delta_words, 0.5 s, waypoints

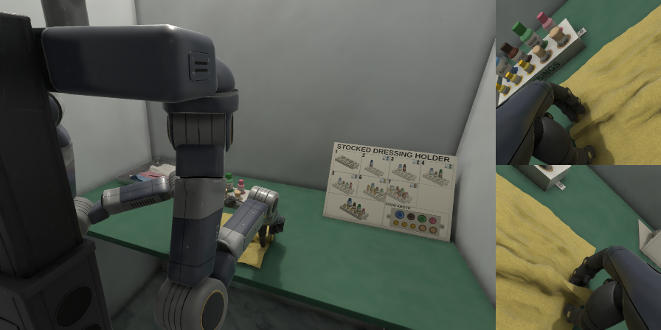R 72 526 691, 0 100 1, 33 -1 94, 28, tips 15 26 123, 24 63 125, 7 75 125, -10 41 62, -21 39 56. L -128 526 761, 0 100 0, -33 0 -94, 44, tips 15 -17 124, 24 -78 126, 6 -74 125, -10 -40 66, -21 -39 60. Base. Camera 541, 1 36 93, 100 -3 0

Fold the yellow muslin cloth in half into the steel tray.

R down 2 near 4 tipaway 0 close 17t500511498i499494499m499492499r500500498l500501498 L left 1 down 6 near 1 tipaway 0 close 2t500499500i500503500m501497500r500499499l500500500 B500500500
